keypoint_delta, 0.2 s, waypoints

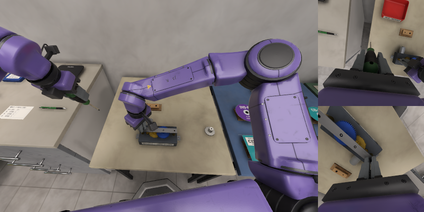R -78 476 250, 0 100 0, -61 0 -79, 8. L -292 321 296, 2 95 31, 100 0 -5, 35. Base. Head -8 52. Camera 575, 0 79 62, 100 0 0

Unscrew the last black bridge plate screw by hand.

R500500500510500502490500499 L500500500490499500510499499 B500500500
